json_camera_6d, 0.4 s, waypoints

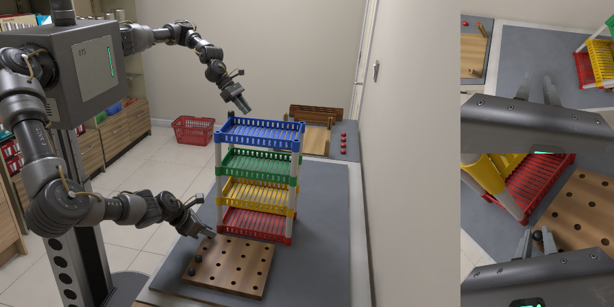R -65 252 1127, 63 48 61, 48 38 -79, 21. L 70 -181 1459, 63 78 2, -47 40 -79, 24. Base. Camera 781, -1 -90 -45
{"right": {"position": [-0.065, 0.252, 1.127], "rotation": [0.611, -0.792, -0.013, 0.480, 0.383, -0.789], "gripper": 0.021}, "left": {"position": [0.070, -0.181, 1.459], "rotation": [0.618, -0.488, -0.617, -0.471, 0.398, -0.787], "gripper": 0.024}, "base": [0.000, 0.000, 0.000]}

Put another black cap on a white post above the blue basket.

{"right": {"position": [-0.066, 0.109, 1.055], "rotation": [0.615, -0.789, -0.016, 0.478, 0.389, -0.787], "gripper": 0.000}, "left": {"position": [0.069, -0.181, 1.459], "rotation": [0.618, -0.488, -0.616, -0.471, 0.398, -0.787], "gripper": 0.024}, "base": [0.000, 0.000, 0.000]}
